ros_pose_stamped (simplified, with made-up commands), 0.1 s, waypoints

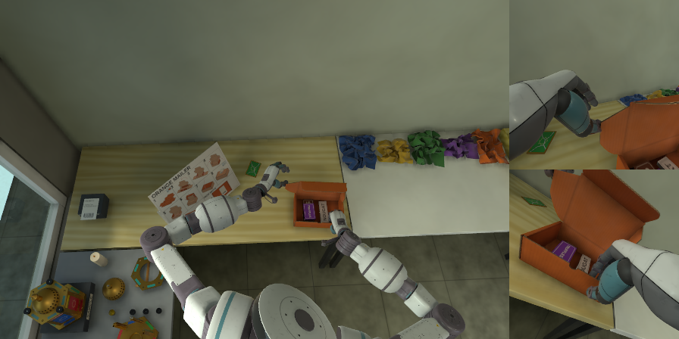R 674 -99 868, 18 6 -98, 95 25 19, 22, tips 21 37 153, 30 79 154, 6 79 155. L 800 181 989, 47 -51 -72, -88 -23 -42, 35, tips 22 -30 153, 30 -86 155, 5 -86 154. Base. Camera -18 67 2578, 45 15 -88, 29 -96 -1
right_pose: {position: {x: 0.6740, y: -0.0989, z: 0.8677}, orientation: {x: 0.605, y: 0.790, z: 0.079, w: 0.056}}
right_gripper: {position: 0.0223}
right_thumb: {thumb_x: 0.0211, thumb_y: 0.0365, thumb_z: 0.1534}
right_index: {index_x: 0.0299, index_y: 0.0793, index_z: 0.1545}
right_middle: {middle_x: 0.0058, middle_y: 0.0791, middle_z: 0.1546}
left_pose: {position: {x: 0.7996, y: 0.1807, z: 0.9891}, orientation: {x: 0.688, y: -0.622, z: 0.374, w: 0.033}}
left_gripper: {position: 0.0352}
left_thumb: {thumb_x: 0.0215, thumb_y: -0.0301, thumb_z: 0.1534}
left_index: {index_x: 0.0298, index_y: -0.0857, index_z: 0.1545}
left_middle: {middle_x: 0.0055, middle_y: -0.0857, middle_z: 0.1545}
base: {forward: 0.0000, left: 0.0000, turn_left: 0.000}

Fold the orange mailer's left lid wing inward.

right_pose: {position: {x: 0.6739, y: -0.0990, z: 0.8677}, orientation: {x: 0.609, y: 0.787, z: 0.079, w: 0.056}}
right_gripper: {position: 0.0107}
right_thumb: {thumb_x: 0.0211, thumb_y: 0.0425, thumb_z: 0.1534}
right_index: {index_x: 0.0299, index_y: 0.0738, index_z: 0.1545}
right_middle: {middle_x: 0.0058, middle_y: 0.0741, middle_z: 0.1546}
left_pose: {position: {x: 0.7995, y: 0.1804, z: 0.9892}, orientation: {x: 0.688, y: -0.621, z: 0.374, w: 0.033}}
left_gripper: {position: 0.0355}
left_thumb: {thumb_x: 0.0227, thumb_y: -0.0297, thumb_z: 0.1535}
left_index: {index_x: 0.0298, index_y: -0.0856, index_z: 0.1545}
left_middle: {middle_x: 0.0055, middle_y: -0.0856, middle_z: 0.1545}
base: {forward: -0.0003, left: -0.0003, turn_left: 0.000}
